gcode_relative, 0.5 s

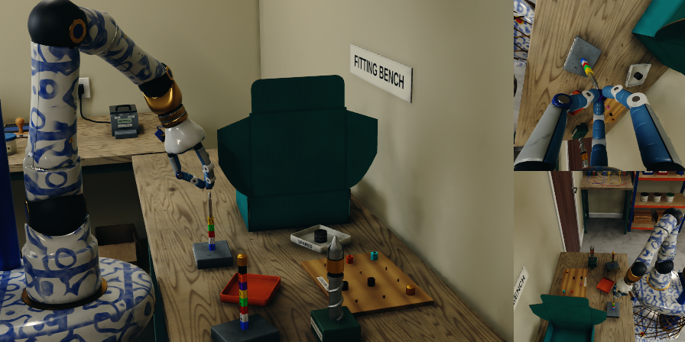R 364 211 1037, 37 2 -93, 93 -1 37, 8, tips 0 -8 146, 13 6 148, -12 6 147. Base. Camera 179 -1390 1554, 18 94 -30, 98 -19 -3

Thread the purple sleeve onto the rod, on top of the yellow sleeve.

G91 G1 X0.1 Y-0.4 Z-22.3 A0.3 B0.7 C0.8 S0.0
